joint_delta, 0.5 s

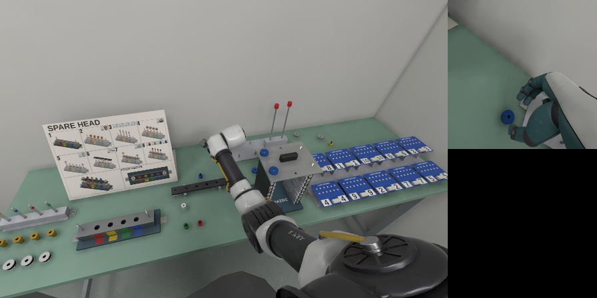R joints 31 8 66 -2 -61 14, 610 -326 54, 0 0 -100, 96 -26 0, 42, tips 15 18 125, 23 75 125, 6 75 126, -10 40 66, -22 40 59. Torso joints 413. Base. Head -28 45. Camera 68 -42 713, 62 -33 -71, -47 -88 0

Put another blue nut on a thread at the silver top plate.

R501499473500526501501t500500500i500499501m500500500r500500500l500500499 B500500500
